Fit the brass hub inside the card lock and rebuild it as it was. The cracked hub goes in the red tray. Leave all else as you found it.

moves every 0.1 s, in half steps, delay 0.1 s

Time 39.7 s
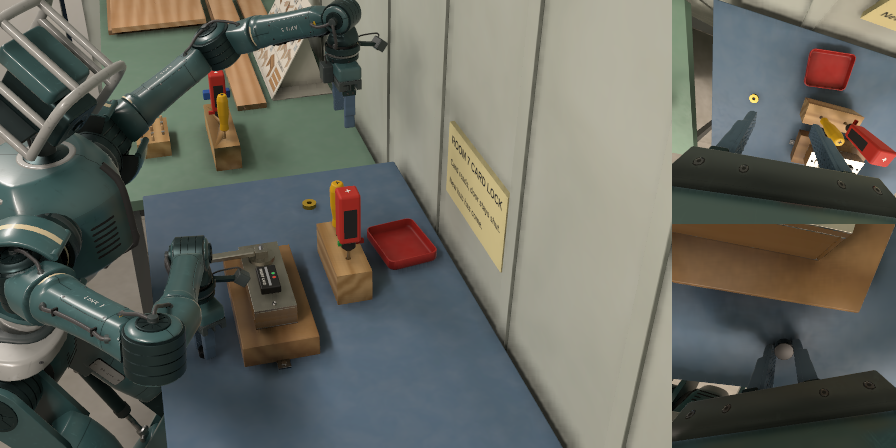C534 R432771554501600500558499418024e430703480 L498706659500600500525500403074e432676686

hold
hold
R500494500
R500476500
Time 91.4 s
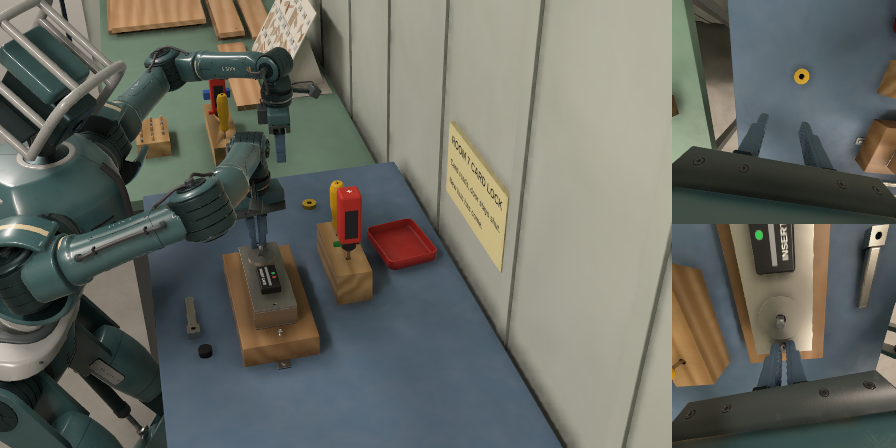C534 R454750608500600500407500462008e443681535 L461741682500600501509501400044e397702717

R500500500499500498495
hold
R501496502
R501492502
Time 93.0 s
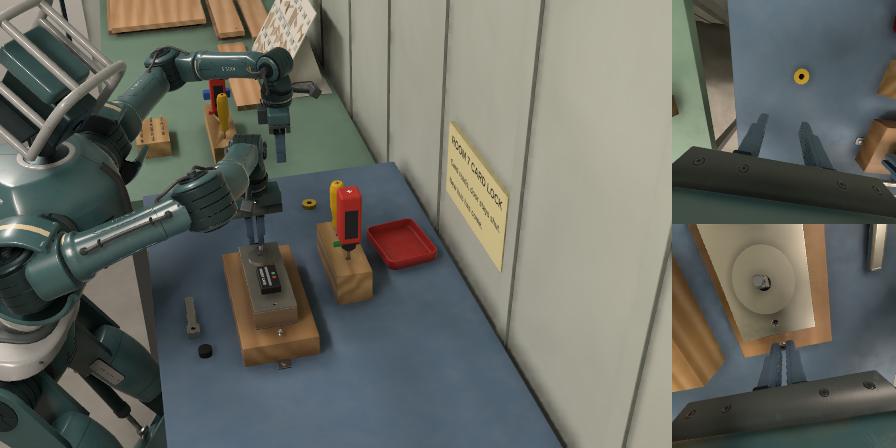C534 R452756618501600500403501477008e442684545 L461741682500600501509501400044e397702717

R500512500
R500504500
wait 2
R500502500
R500500500500500500514
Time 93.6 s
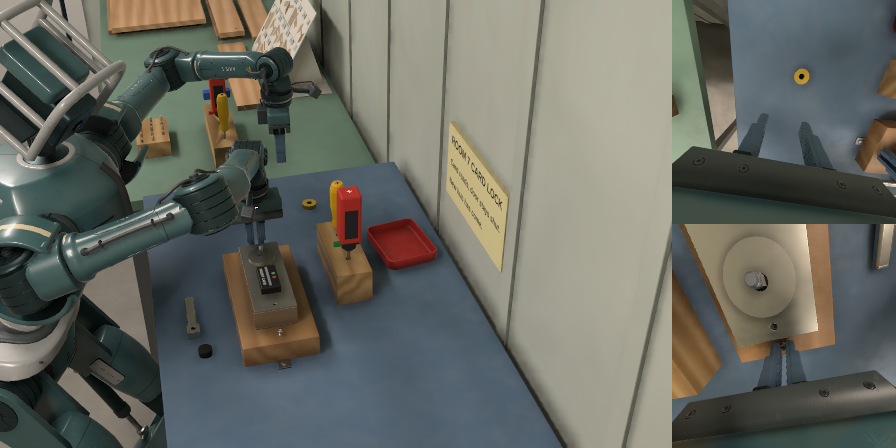C534 R452760618500600500403500477008e442685546 L461741682500600501509501400044e397702717

hold
hold
hold
R500496500
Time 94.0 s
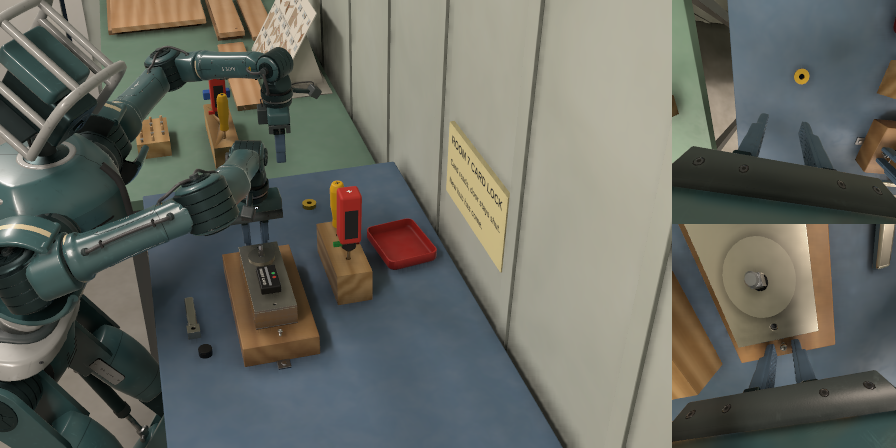C534 R452760618500600500403500477022e442685546 L461741682499600501509501400044e397702717

R500478500
R500460500
R501444494
R504436485500500500540
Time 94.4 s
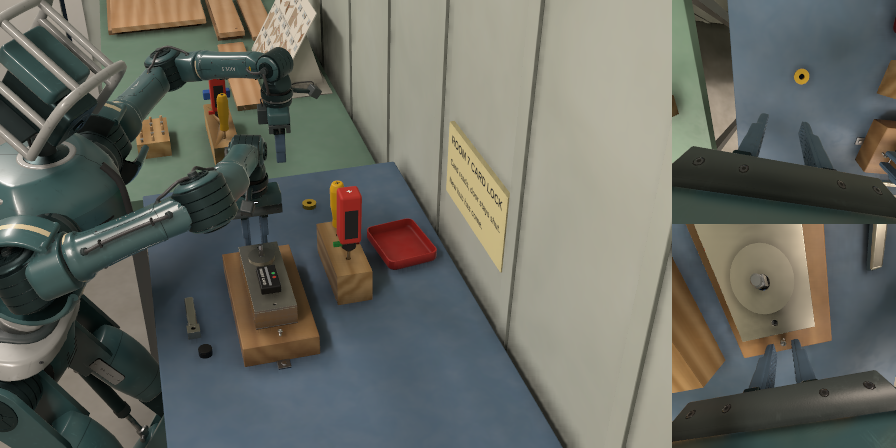C534 R452755618501600500403501477022e442683545 L461741682500600501509501400044e397702717

R510438459500500500540
R515446435500500500540
R519456417500500500540
R520466412498500501540
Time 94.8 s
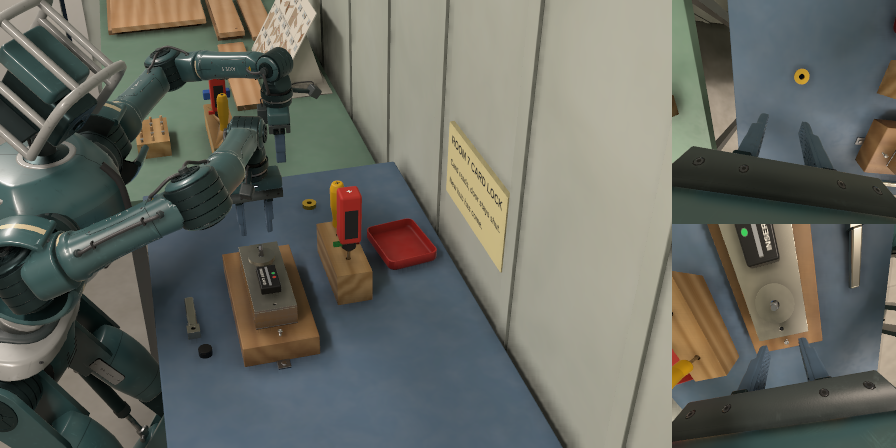C534 R454742610501600500403501477045e441677536 L461741682500600501509501400044e397702717

R519478413498500501540
R518486418500500500533e488490425
R515490432
R511492453
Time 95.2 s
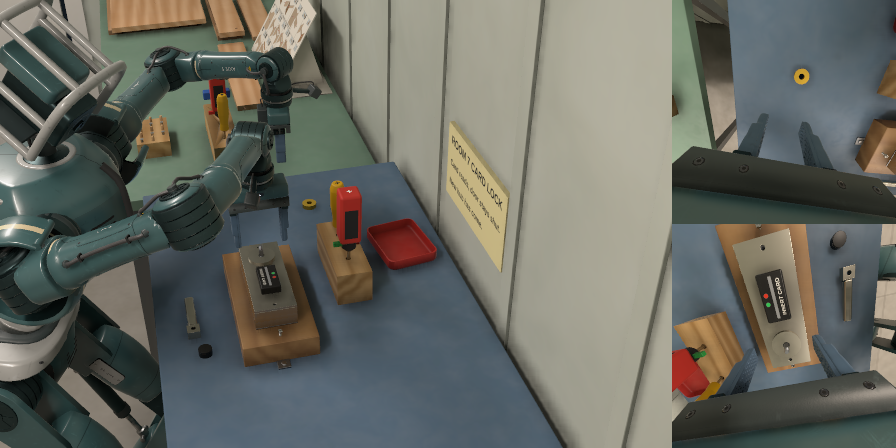C534 R458737591501600500403501477081e439674518 L461741682499600501509501400044e397702717

R505496477
hold
hold
hold
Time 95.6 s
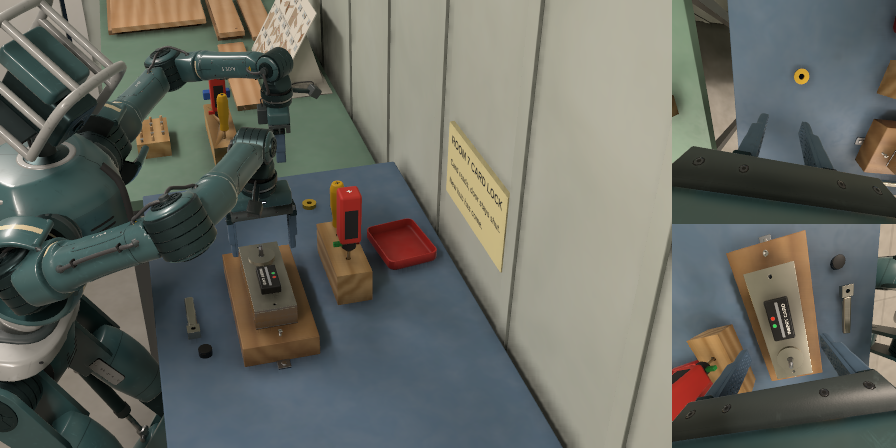C534 R460736585501600500403501477096e438674513 L461741682500600501509501400044e397702717

hold
R501520502
R501542502498500501500
R500556500
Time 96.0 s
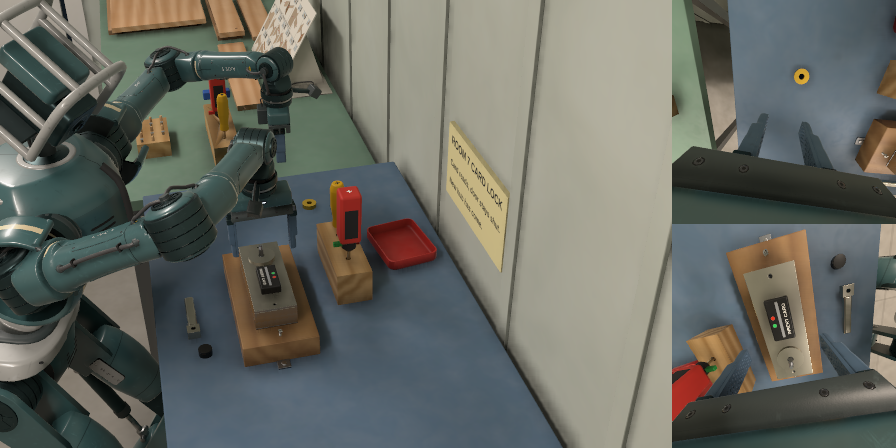C534 R460736585501600500403501477096e438675513 L461741682500600501509501400044e397702717

R500560500
R500556500
R500550500
R500540500
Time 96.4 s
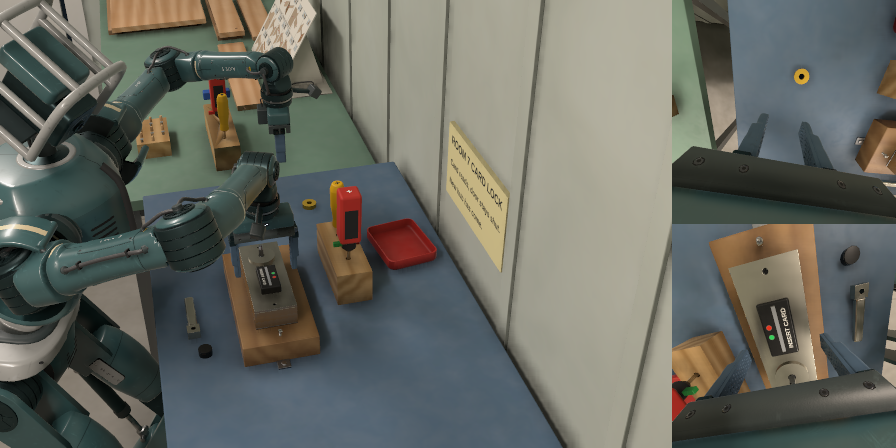C534 R460748585500600499403500477096e441680514 L461741682500600501509501400044e397702717

R500528500
R500514500
hold
R500500500
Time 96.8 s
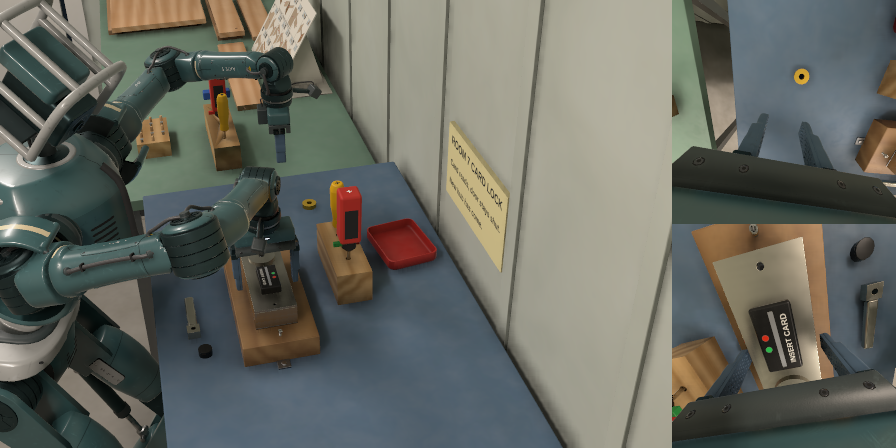C534 R460756585500600499403500477096e442683514 L461741682500600501509501400044e397702717

R500500500500500500460
R500500500500500500460
R500500500500500500460
R500500500500500500460
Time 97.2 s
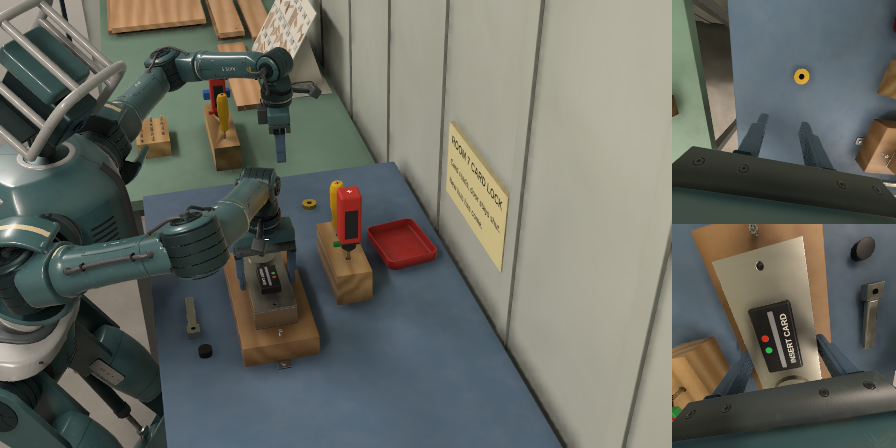C534 R460756585500600499403500477079e442683514 L461741682500600501509501400044e397702717

R500500500500500500490
R500500500500500500490
R500500500500500500490
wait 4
R500492500
R500486500
R500480500
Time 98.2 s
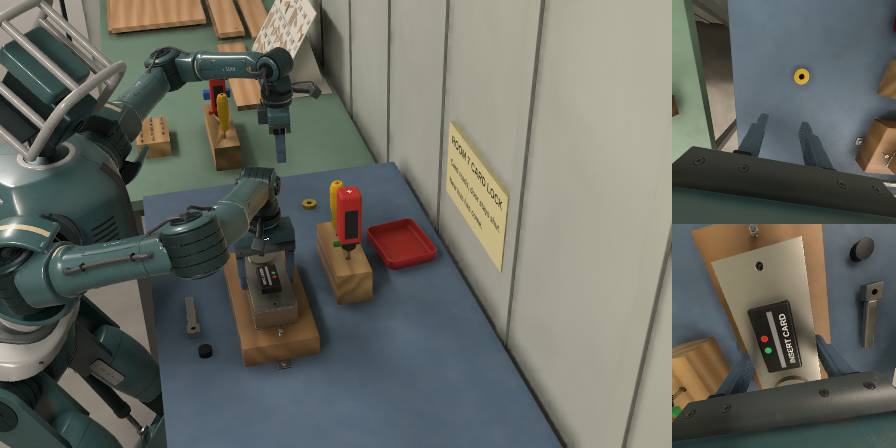C534 R460755585500600499403500477078e442683514 L462741682499600501509501400044e397702717

R500482500
R500486500
R500492500
hold
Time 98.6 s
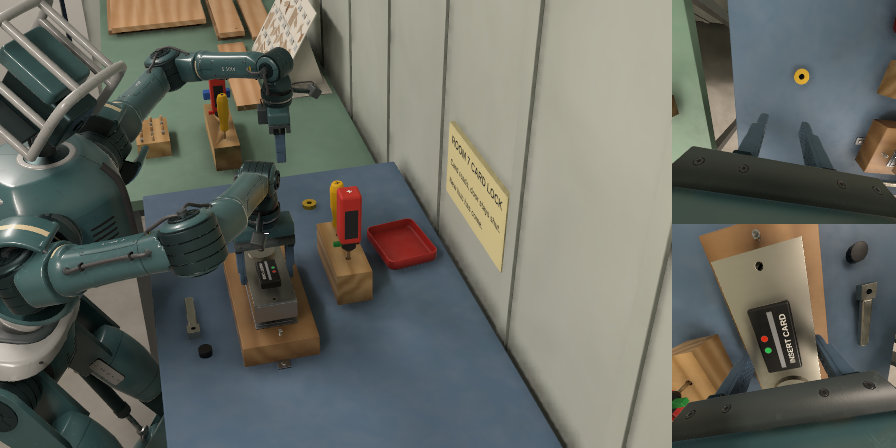C534 R460753585500600499403500477078e442682514 L462741682499600501509501400044e397702717

hold
R500474500e494484499
R500452500e489470498
R500438500
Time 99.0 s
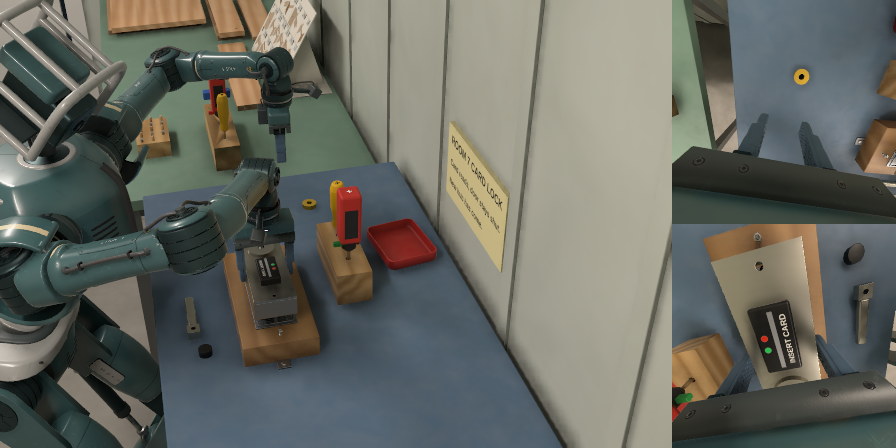C534 R460749585500600499403500477078e441681514 L462741682499600501509501400044e397702717

R500436500
R500434500
R502434499
R515444487
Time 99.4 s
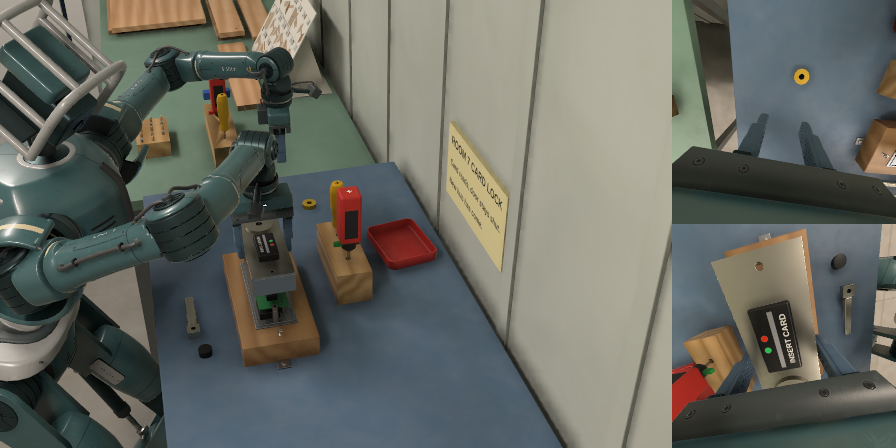C534 R460736585500600499403500477078e439675513 L462741682499600501509501400044e397702717

R533460474
R555496456
R571526441
R578544434500500500500
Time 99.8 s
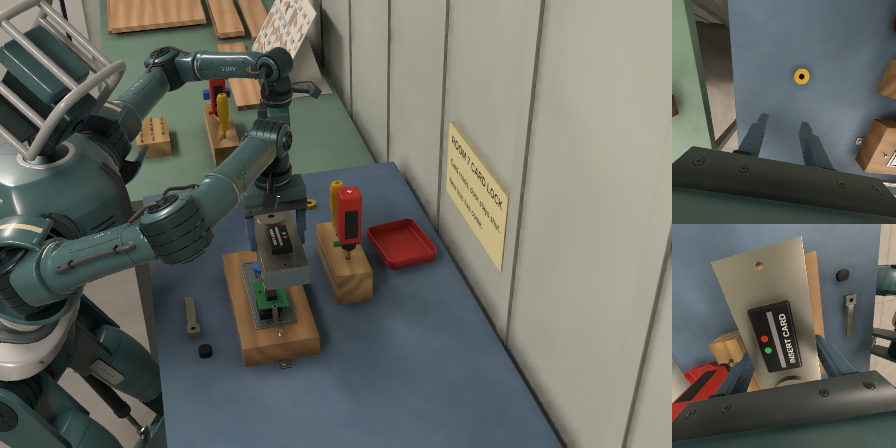C534 R468731578500600499403500477078e437673510 L461741682500600501509501400044e397702717

R577546435
R573548437e506532481
R574550439502500499500e507532485
R573556440e510538490
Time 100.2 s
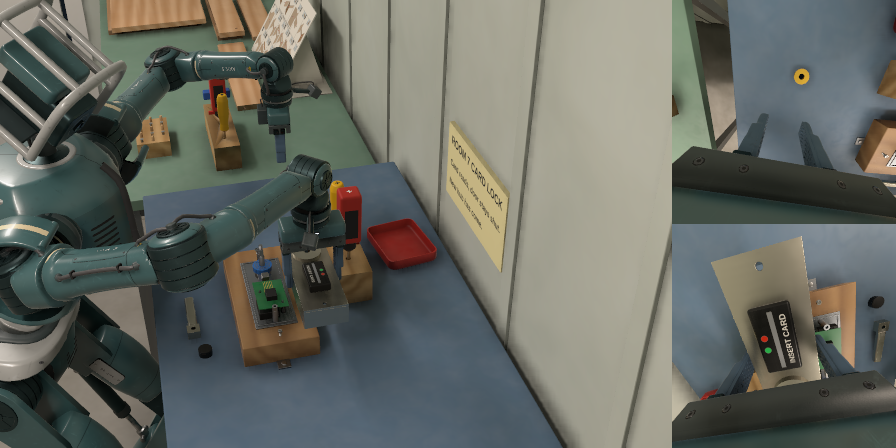C534 R485742564500600499403499477078e439682505 L461741682500600501509501400044e397702717

R570560443e512542496
R566566448e512544503
R558568454
R536562472
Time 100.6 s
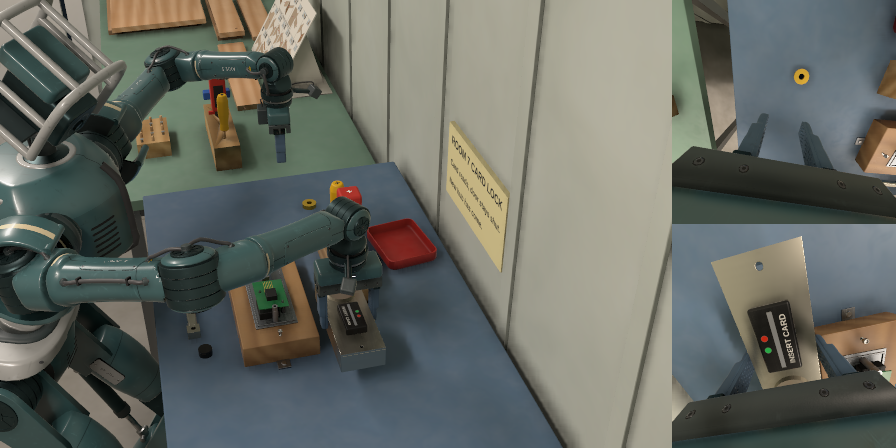C534 R498754553499600500403499477078e442691504 L462741682500600501509501400044e397702717

R515554489
R503542500
R500528500
R498512501
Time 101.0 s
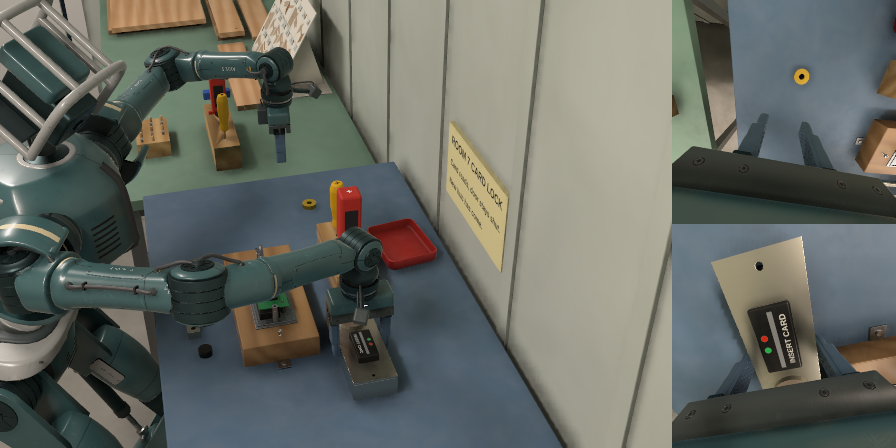C534 R503767549500600500403500477078e443698505 L462741682499600501509501400044e397702717

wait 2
R500500503
R500500503500500500518
hold
R500500500
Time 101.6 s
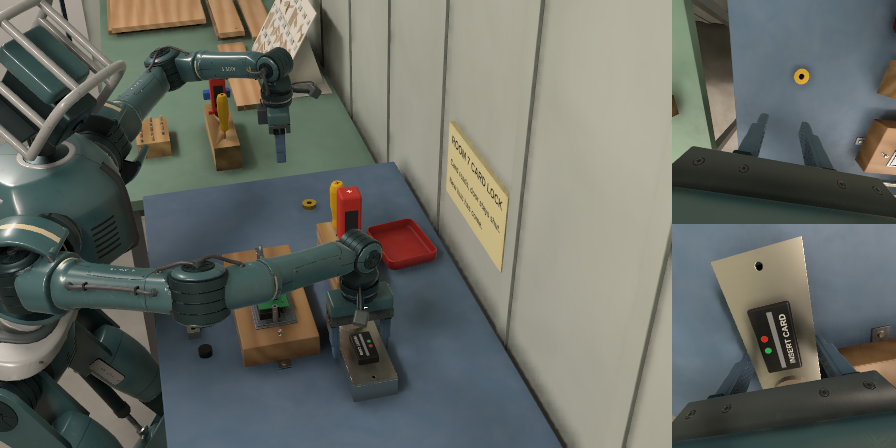C534 R503768549500600499403500477078e443699505 L461741682500600501509501400044e397702717

hold
R500496500
R500476500
R500454500
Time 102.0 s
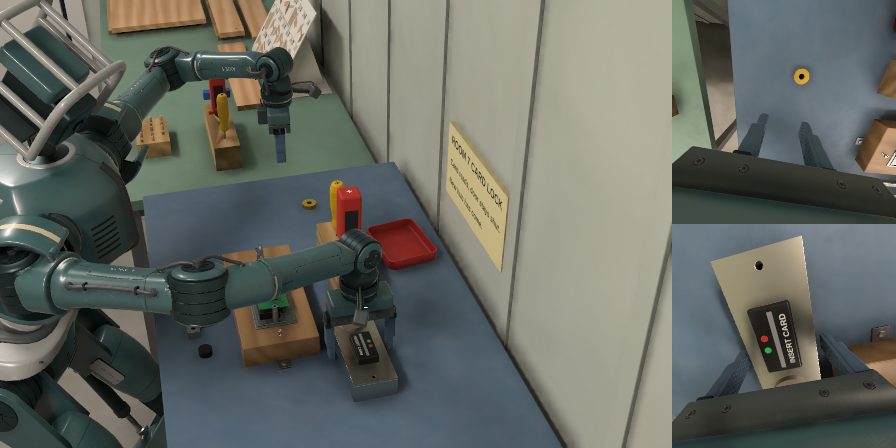C534 R503768549500600499403500477096e443699505 L461741682500600501509501400044e397702717

R498440501
R491436504500500500460
R470438517500500500460
R445446532500500500460
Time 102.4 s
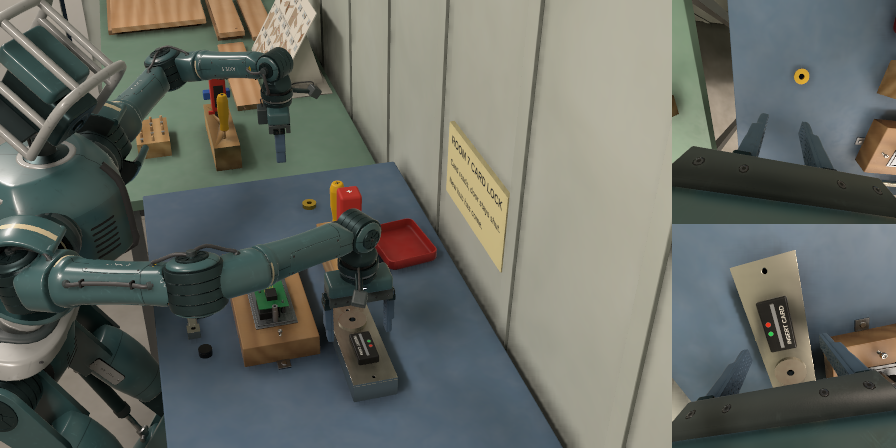C534 R502756549500600499403500477089e442693504 L461741682499600501509501400044e397702717

R425458544500500500460e483460483
R415468549500500500462e483460487
R410472553
R410472553
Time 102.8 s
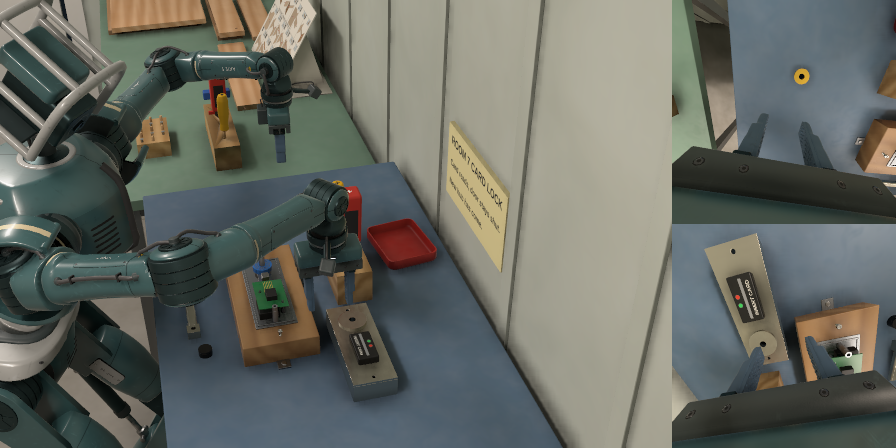C534 R488746558501600500403501477053e439685501 L461741682499600501509501400044e397702717

R413472553
R417474550
R435480539
R454486528
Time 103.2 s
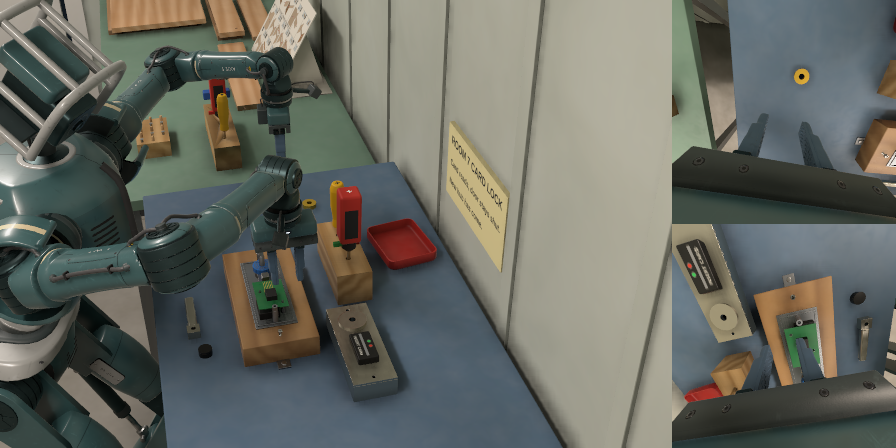C534 R469740569501600500403501477033e437679501 L461741682499600501509501400044e397702717

R476494515
hold
R500500500
hold
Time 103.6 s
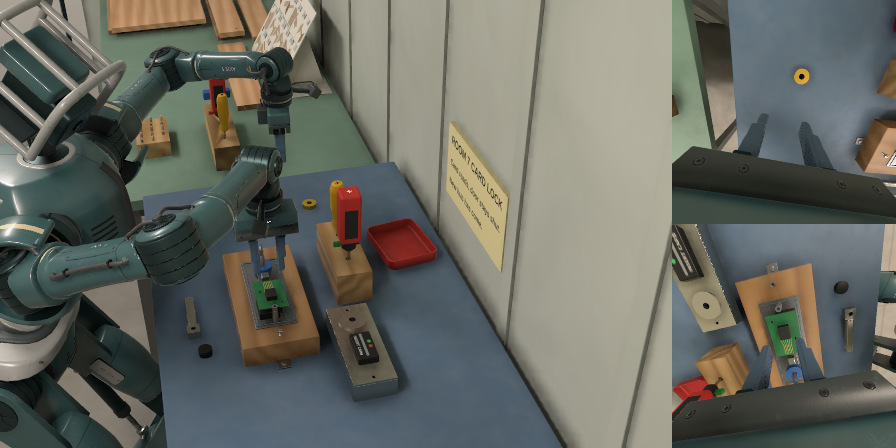C534 R463739573501600500403501477033e436677503 L461741682500600501509501400044e397702717

hold
R499522498
R499544498
R499554498
R499554498e508518501
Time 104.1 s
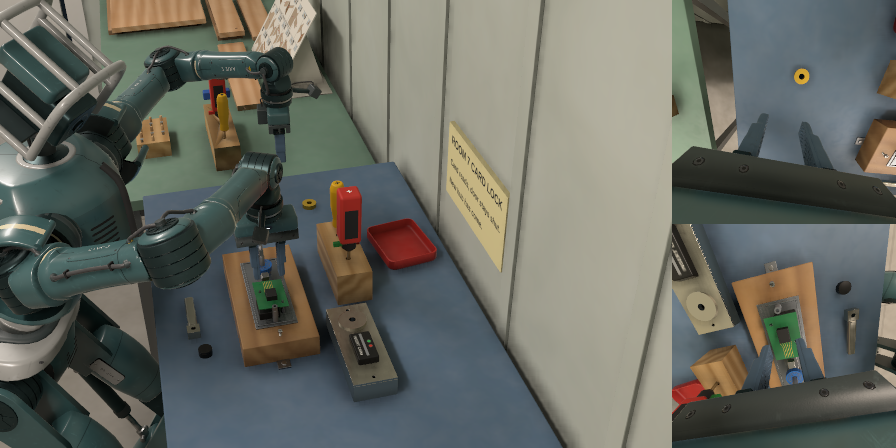C534 R462742573500600500403500477033e437679502 L461741682500600501509501400044e397702717

R500544500e506512501
R500532500
R500516500
R500506500
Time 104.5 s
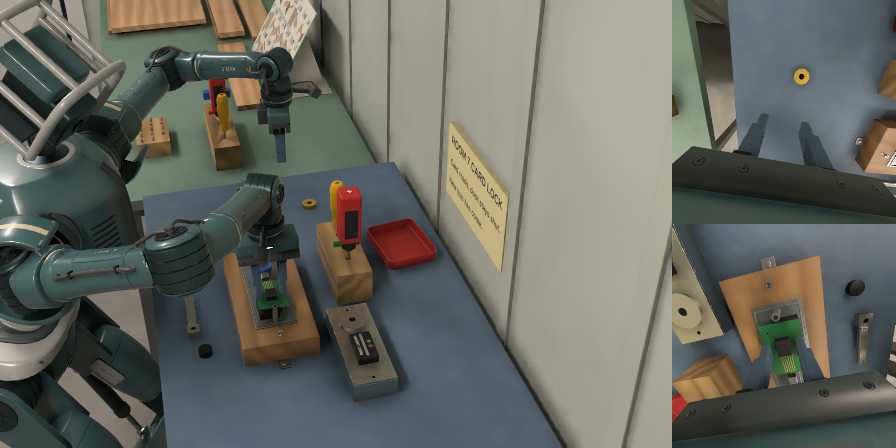C534 R462753573500600500403500477033e439682503 L461741682500600501509501400044e397702717

hold
R500500500500500500495
hold
R500500500500500500495
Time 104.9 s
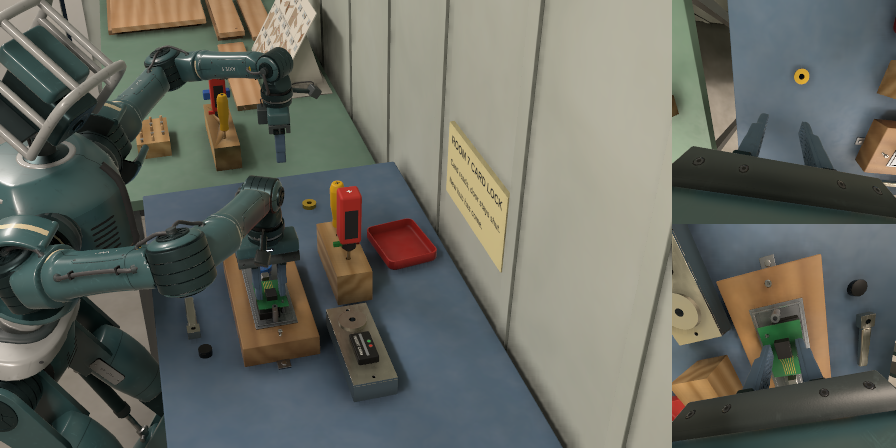C534 R462753573500600500403500477032e439683503 L461741682500600501509501400044e397702717

hold
R500500500500500500495
hold
R500500500500500500495
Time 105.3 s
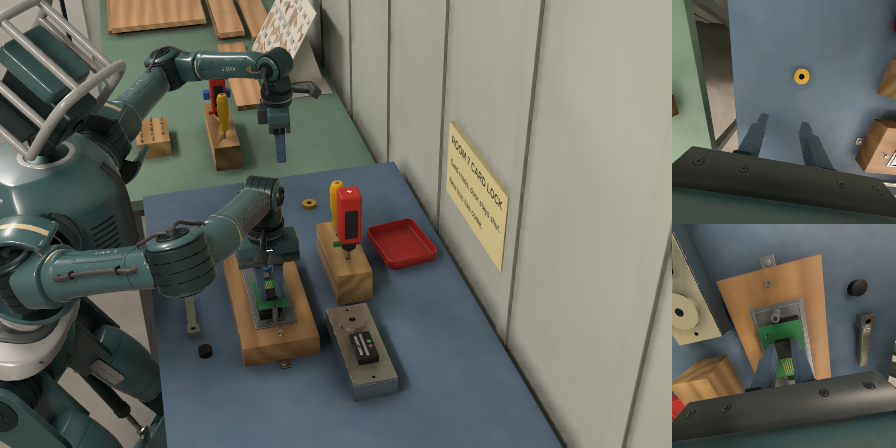C534 R462753573500600500403500477020e439683503 L461741682500600501509501400044e397702717

hold
R500500500500500500495
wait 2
R500478500
R500456500
R500442497
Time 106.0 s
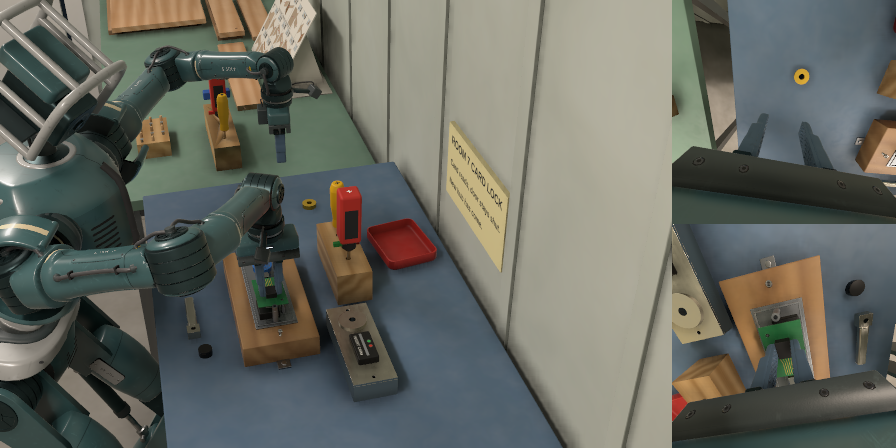C534 R462752573500600500403500477019e439682503 L462741682499600501509501400044e397702717

R499442491
R498462462
R494486430
R491510408e462508424
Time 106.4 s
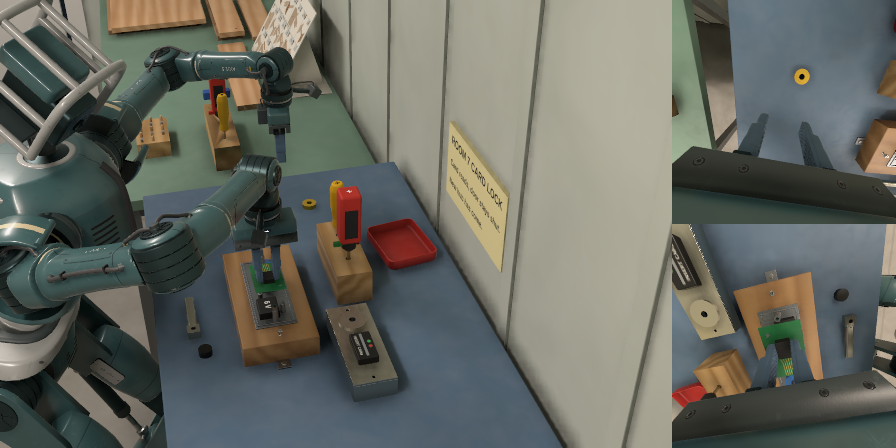C534 R462741569501600500403501477019e435678499 L461741683500600500509501400044e397702717

R490524401e457514423
R492534403
R491540405
R491550408
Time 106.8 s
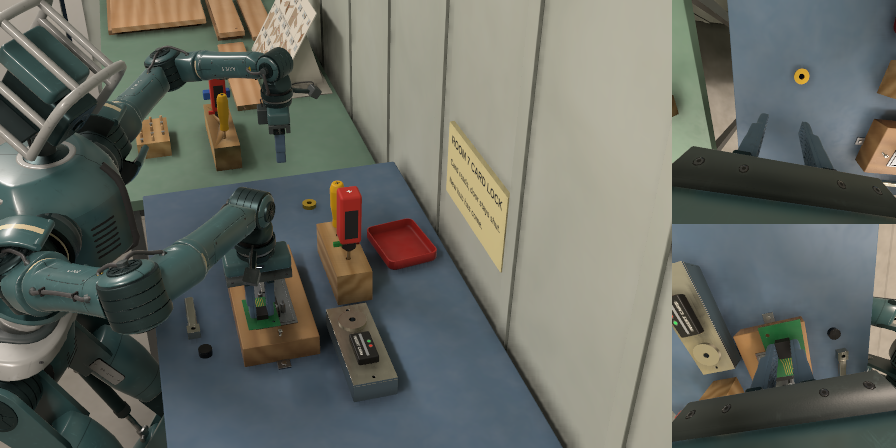C534 R460745549501600500403501477019e426681482 L461741682499600500509501400044e397702717

R491558415
R494566426
R494570437e468532466
R498564462
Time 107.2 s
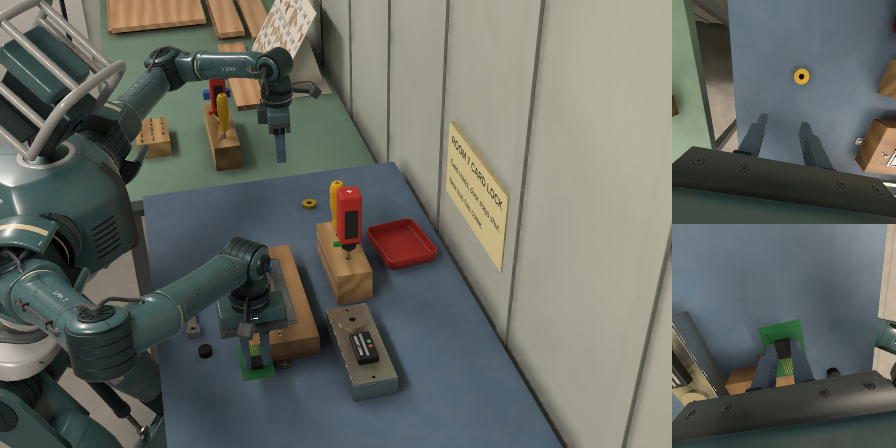C534 R458757531500600500403500477019e417690469 L461741682500600500509501400044e397702717

R499552486
R500540497
R500530500
R500516500
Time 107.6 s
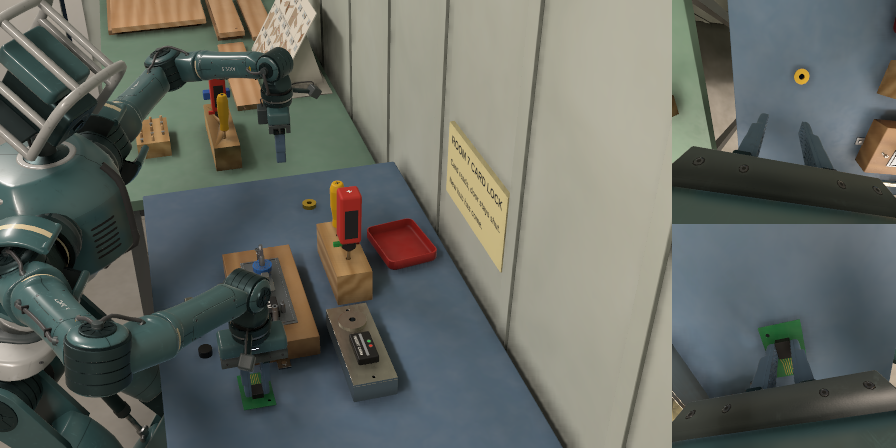C534 R458770525500600500403500477019e415695467 L461741682500600501509501400044e397702717

hold
hold
R500502500
R500500500500500500515
hold
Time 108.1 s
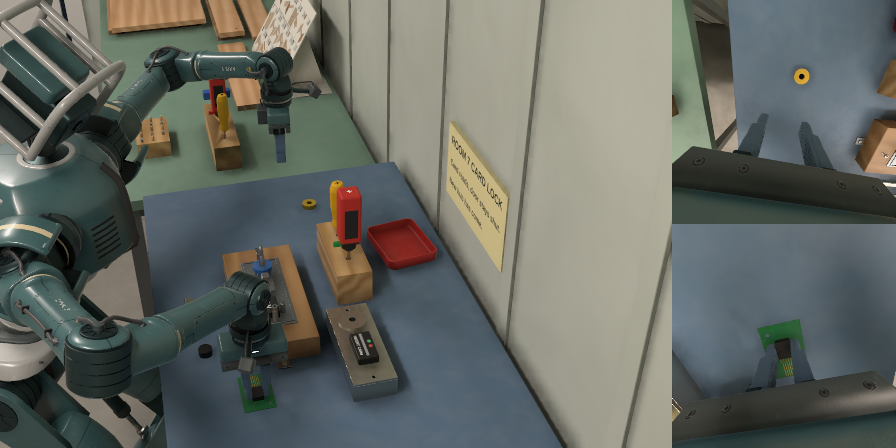C534 R458771525501600500403501477019e415695467 L461741682500600501509501400044e397702717

hold
hold
R500496500
R498478501
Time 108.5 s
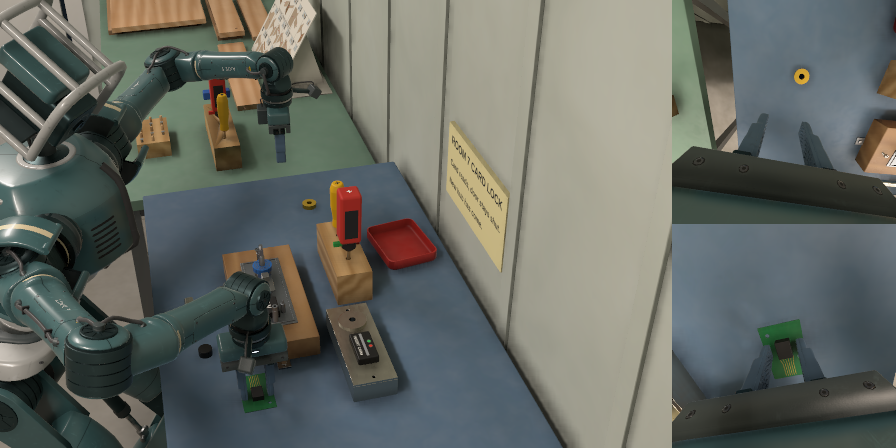C534 R458771525501600500403501477034e415695467 L461741682500600501509501400044e397702717

R499456506500500500496
R501442522
R502438543
R500446569e539462544
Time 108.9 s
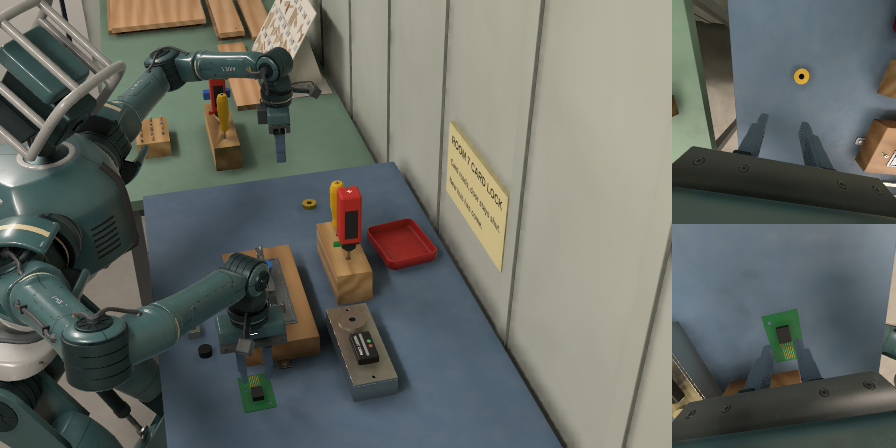C534 R458761529501600500403501477030e415692467 L461741682500600501509501400044e397702717

R499454587e550458560
R500460596
R501462598
R502466599
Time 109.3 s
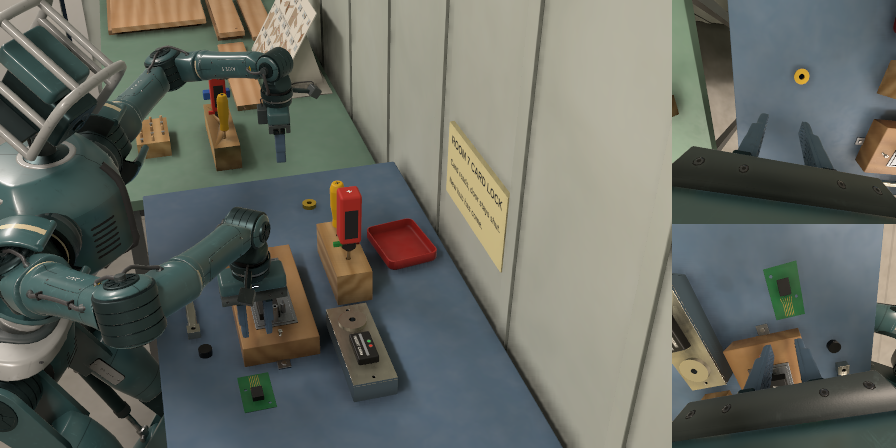C534 R458751547501600500403501477030e425684478 L461741682500600501509501400044e397702717

R501468600
R501474600
R500478603e537480592
R501480600501500502500e529480592
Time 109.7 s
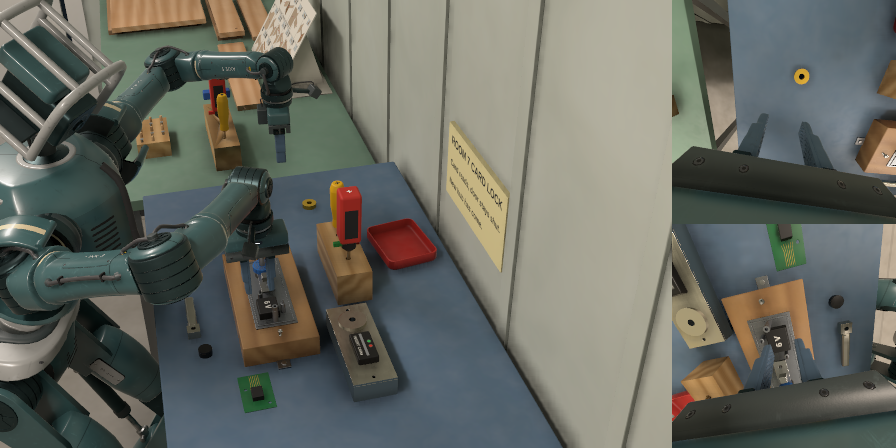C534 R458745569501600500403500477030e435680496 L461741682500600501509501400044e397702717

R501482593
R501486573500500500500
R500490552
R500494527
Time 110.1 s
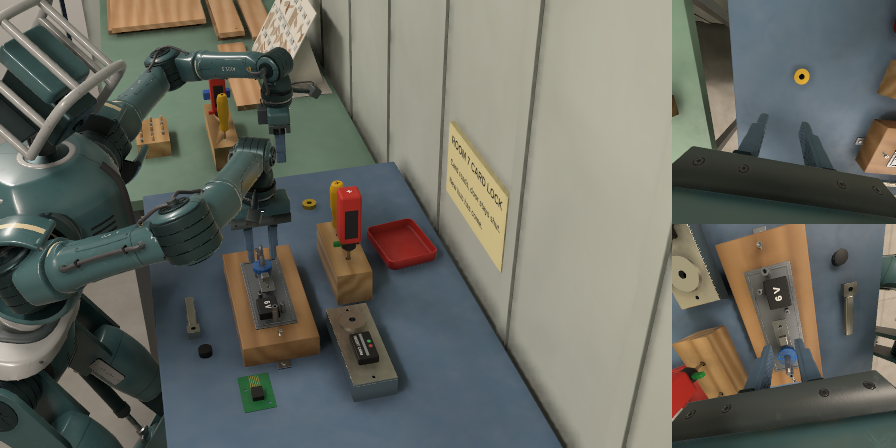C534 R458741586500600499403500477030e440677514 L461741682500600501509501400044e397702717

hold
R500500500
hold
hold
R502522499
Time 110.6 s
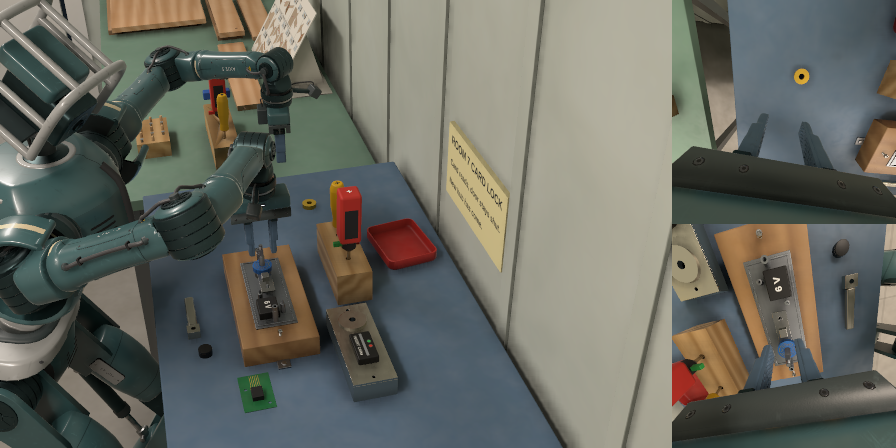C534 R458741589500600500403500477030e440676517 L461741682500600501509501400044e397702717

R502544499502500499500
R503558500
R502556499
R500546500
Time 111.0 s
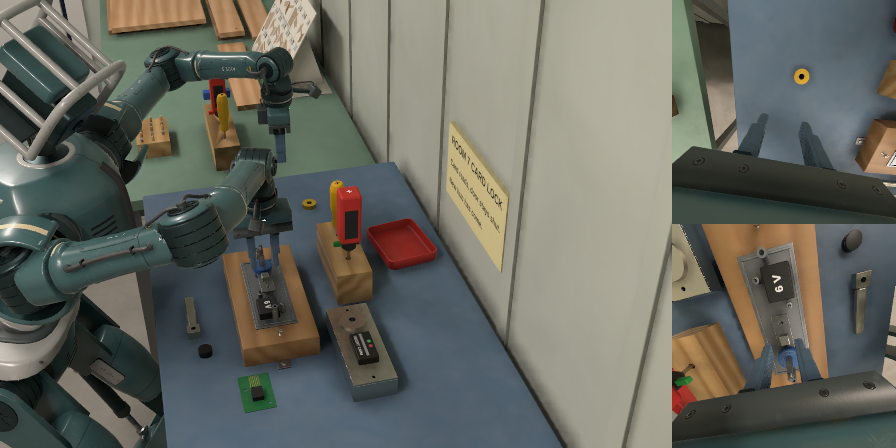C534 R459750589500600500403501477030e442680517 L461741682500600501509501400044e397702717

R500532500
R500516500
R500506500
hold
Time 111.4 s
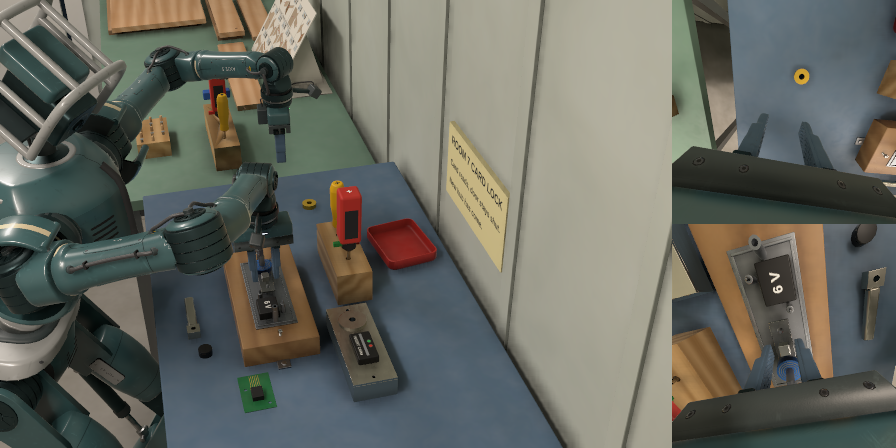C534 R459756589501600500403501477030e443684517 L461741682500600501509501400044e397702717

R500500500500500500470
hold
hold
hold
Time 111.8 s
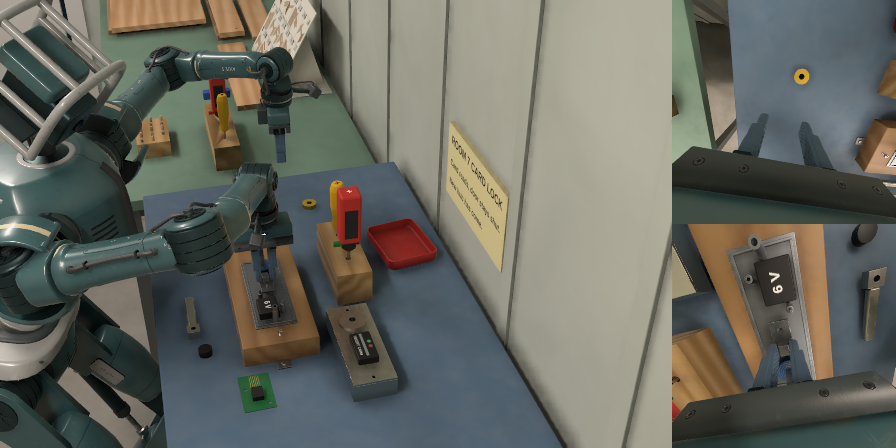C534 R459756589501600500403501477014e443684517 L461741682500600501509501400044e397702717

hold
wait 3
R500476500
R500452500 L499500496500502500500
R500436500 L498498477499506498500
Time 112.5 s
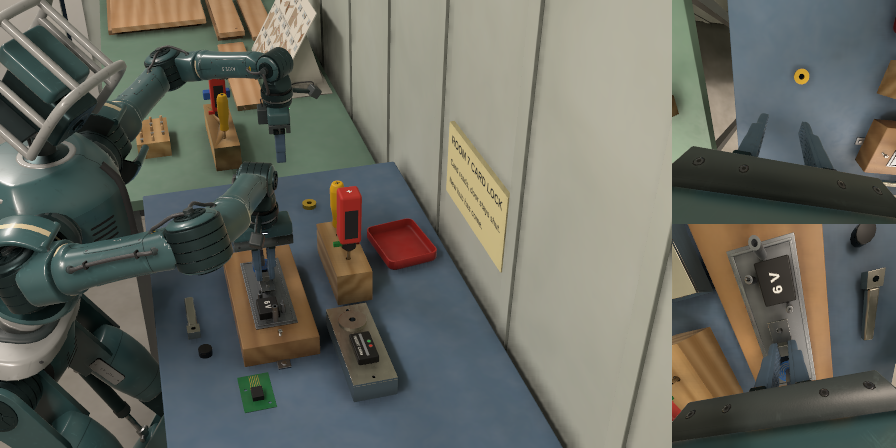C534 R459754589500600500403501477013e443683517 L462741682499600501509501400044e397702717

R498432501e484462499 L497498455498512497500
R500430500 L496498429498518497500
R498432497 L495500410498524497500e537484486
R498438480 L494500399496526495500e542480482
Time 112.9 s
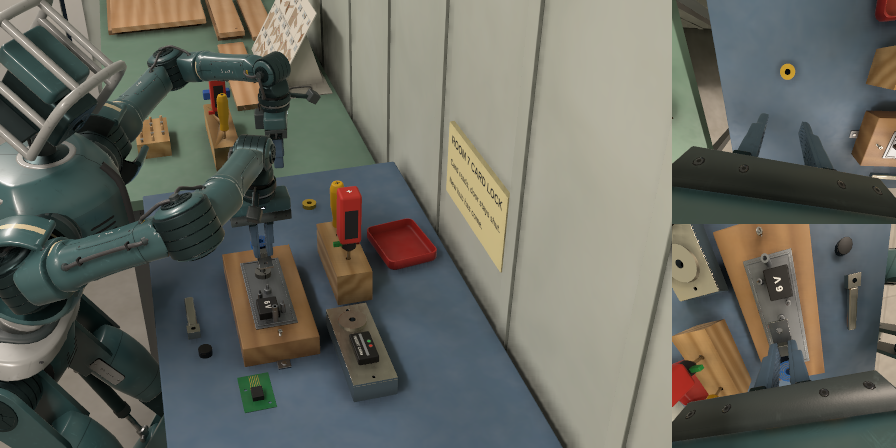C534 R459742589501600501403501477013e440676517 L461741676501600500503500400044e400701716

R494448457 L494498396495526494500e546480479
R490474431 L494496396498526494500e555476470
R486500412 L494498396498528494500
R485514400 L494498396496528495500
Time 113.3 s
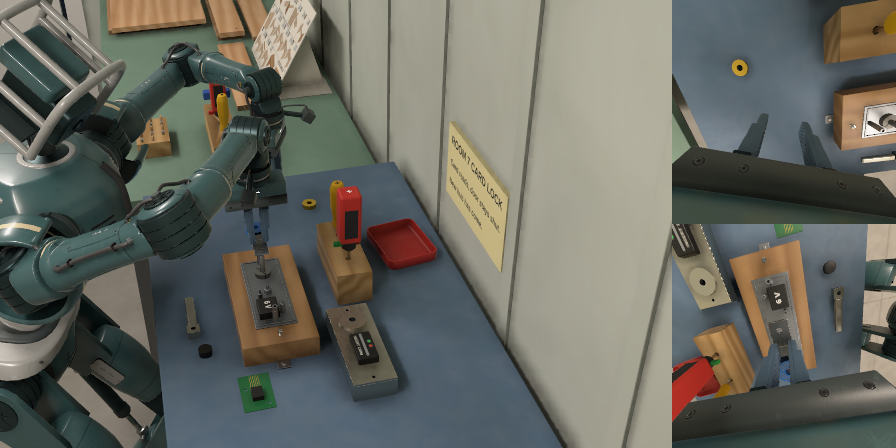C534 R457729581501600501403501477013e436672508 L459740652505600497481498402044e411696711

R485514400 L494496396496526495500
R485514400 L493498394498526494500
R485514400e451518415 L493498394497526492500e563476440
R486512402e444518419 L494498396497526492500e559476435
